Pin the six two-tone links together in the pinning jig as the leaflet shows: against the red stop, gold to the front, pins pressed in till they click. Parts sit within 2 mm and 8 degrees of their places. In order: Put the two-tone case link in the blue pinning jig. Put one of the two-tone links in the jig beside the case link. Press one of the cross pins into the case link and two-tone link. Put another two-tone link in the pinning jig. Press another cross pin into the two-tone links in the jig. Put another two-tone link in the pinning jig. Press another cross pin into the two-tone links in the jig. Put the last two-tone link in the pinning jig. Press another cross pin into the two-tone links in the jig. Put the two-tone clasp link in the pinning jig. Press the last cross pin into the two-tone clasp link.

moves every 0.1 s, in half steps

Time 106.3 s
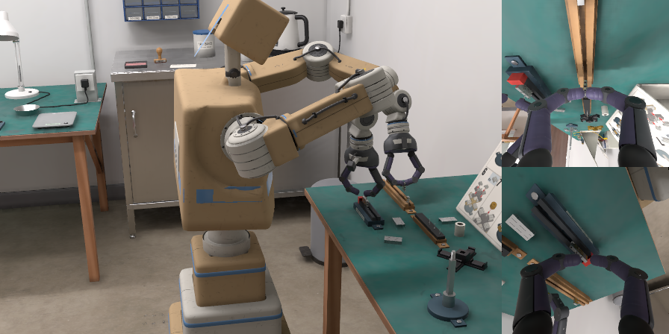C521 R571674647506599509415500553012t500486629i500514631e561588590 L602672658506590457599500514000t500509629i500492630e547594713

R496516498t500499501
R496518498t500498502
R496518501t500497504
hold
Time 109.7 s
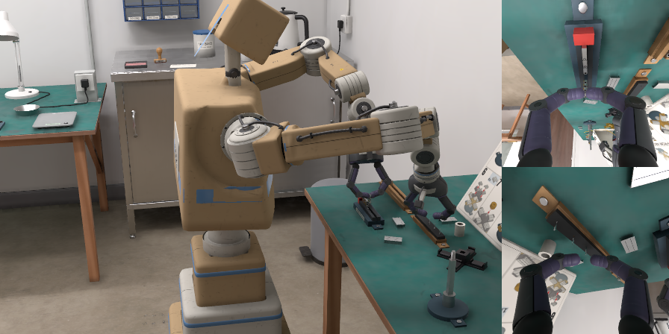C521 R608675614522591535415500553013t500485630i500514631e565595545 L575672637506590457599500514000t500509629i500492630e546591714

R497496503
hold
L497498503
hold
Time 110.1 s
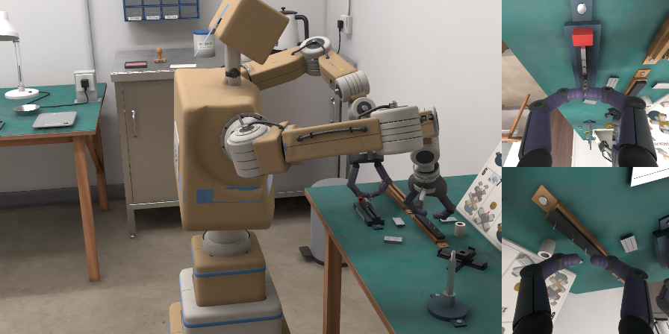C521 R608675615522591535415500553013t500485630i500514631e566595545 L575672637506590457599500514000t500509629i500492630e546591715

hold
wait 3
R497504500 L497506500500502503500
R496510501 L497514500501504504500
R497514500 L499516501500502503500
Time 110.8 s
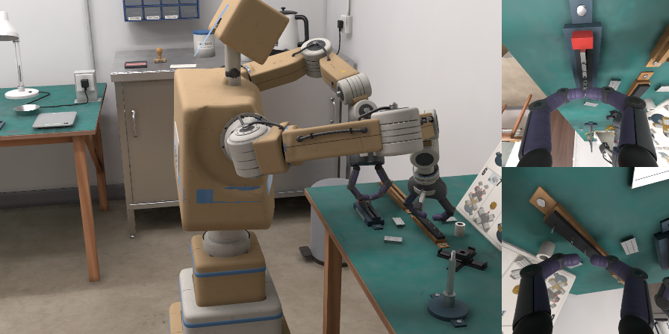C521 R608677615522591536415500553013t500485630i500514631e566596545 L575674637503590457599502512000t500509629i500492630e546592714

R497514500 L497514500
R497512500 L497512500
R496508501 L497510500
L499512501
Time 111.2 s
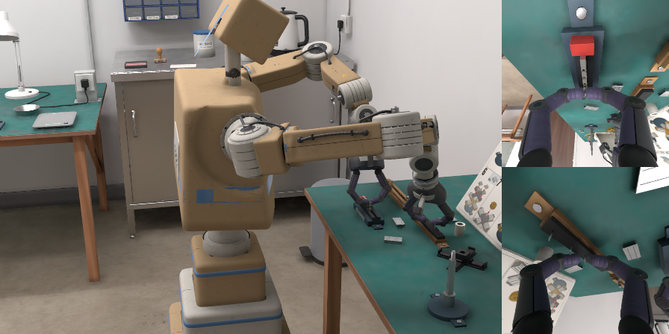C521 R608680615522591535415500553013t500485630i500514631e566598545 L575677637503590457599502512000t500509629i500492630e547594714

R499498501 L499512501
Re501494510 L497506506
L497500508
L496498510
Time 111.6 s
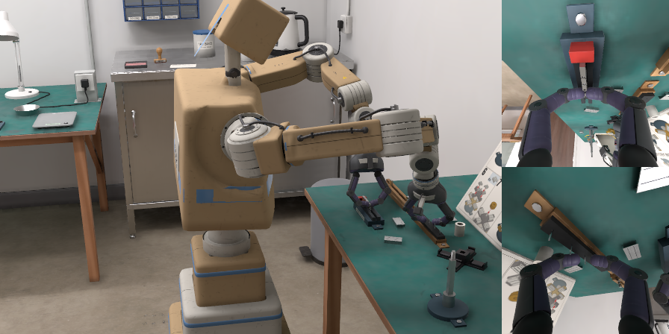C521 R608680615522591535415500553013t500485630i500514631e566597545 L575678638503590457599502512000t500509629i500492630e547595714

L496498510
L496498510
L497498508
L497498506
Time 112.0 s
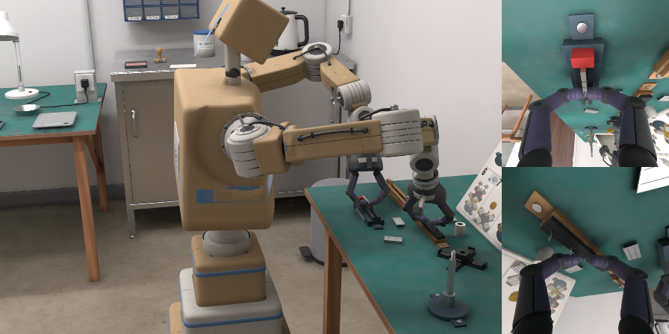C521 R608680615522591535415500553013t500485630i500514631e566597545 L575678640503590457599502513000t500509629i500492630e547595716

hold
hold
Rt500504500i500495500 Lt500493496i500514491
Lt500498499i500504498
Rt500504500i500495500 Lt500501500i500499500
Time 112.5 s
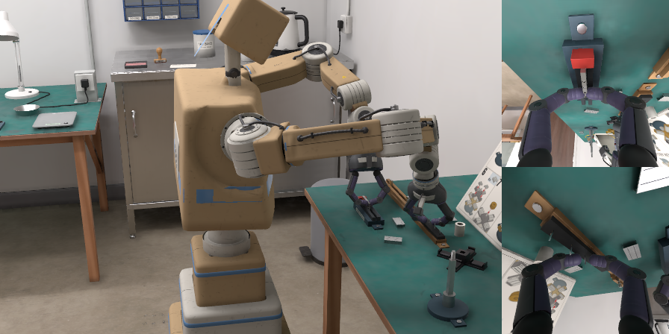C521 R608680615522591535415500553008t500487630i500512631e566597545 L575678640503590457599502512000t500509629i500492630e547595716

Rt500504500i500495500 Lt500504500i500497500
Rt500504500i500495500 Lt500505500i500495500
Rt500504500i500495500
Rt500504500
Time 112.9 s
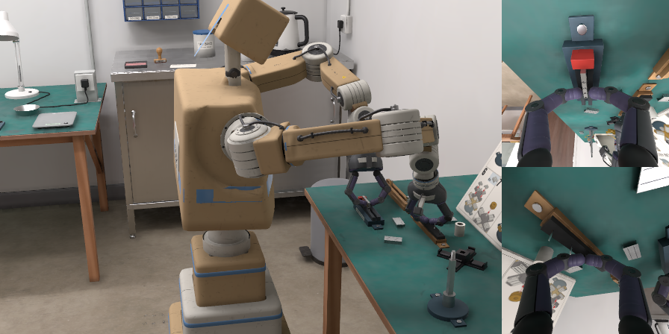C521 R608680615522591535415500553000t500491630i500507631e566597545 L575679640503590457599502513008t500513629i500489630e547595716

Rt500501499i500498499 Li500498500
Rt500502498i500496497 L497496500
Rt500504496i500491494 L499488501
R497496500t500508495i500487492 L499478501
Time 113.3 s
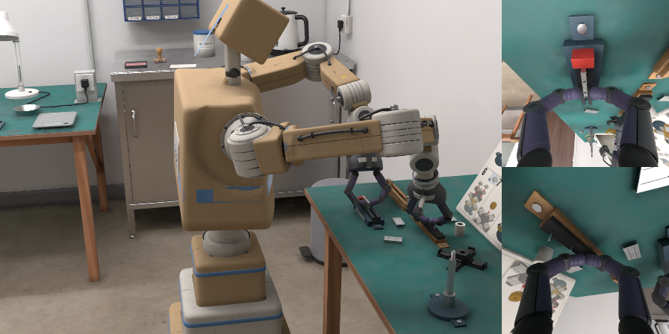C521 R608680615522591535415500553000t500493630i500506631e566597545 L575678640503590457599502512012t500514629i500486630e547595716

R497490500t500508495 L499464501t500501501
R497480500 L504454504
R497468500i500487491 L528454512
R494460503 L553466521
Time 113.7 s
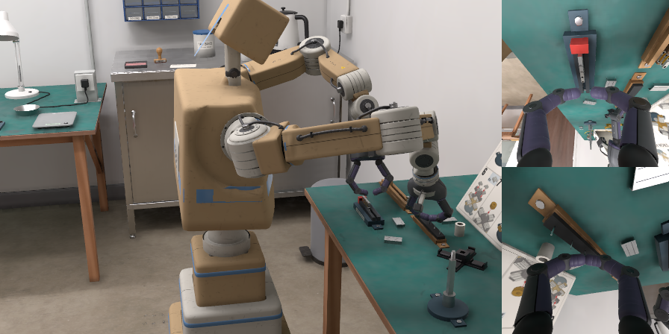C521 R608677615522591535415500553000t500493630i500505631e565595545 L576671640503590457599502512013t500515630i500486630e546590716

R484450512 L577480529500498497500
R468452525 L587492533499498496500
R444466545 L584498533
R424486559 L573502527
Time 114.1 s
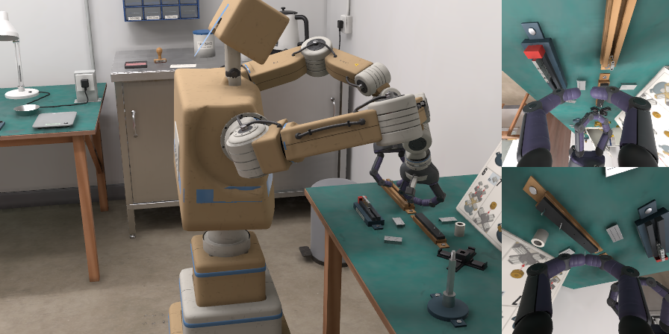C521 R602668620522591536415500553000t500493630i500505631e565590547 L595668647505590456599501513013t500515630i500486630e547591712

R414496566 L553514521499498496500
R412498567 L535524514
R419498563e503488561 L517528509
R427498556e500486561 L504524504
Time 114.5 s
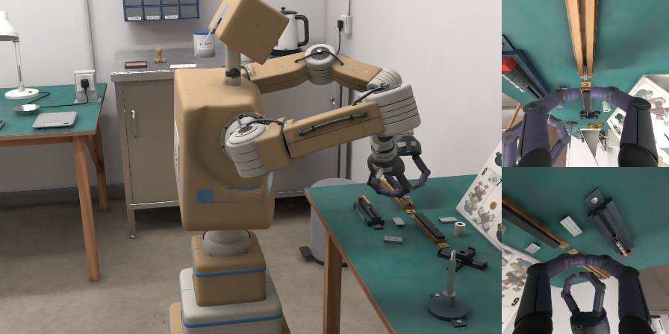C521 R585668633523591535415501553000t500493630i500505631e566587557 L604672650506589456599500514013t500515630i500486630e548596707

R441500545 L497516500
R452504537 L497508500
R467512523
R480514514
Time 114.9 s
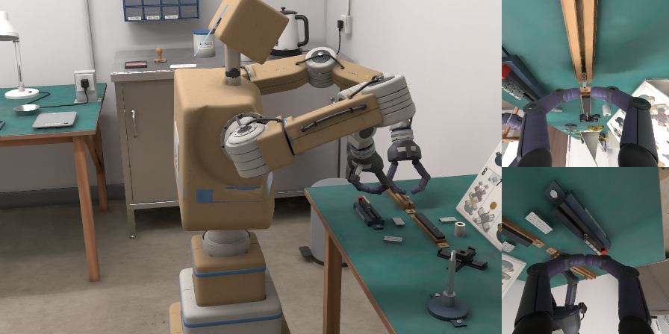C521 R575669641522591535415500553000t500493630i500505631e566587567 L604675650506589456599500514013t500515630i500486630e549598707

R489512505
R496508501
hold
hold
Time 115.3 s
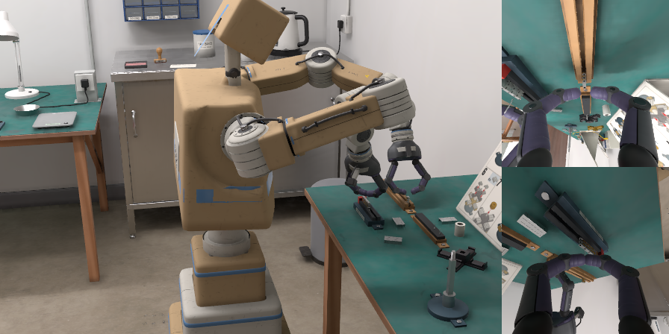C521 R574672642522591535415500553000t500493630i500505631e566588568 L604675650506589456599500514013t500515630i500486630e549597707

R497498500
hold
hold
hold
R499498499 L496498498
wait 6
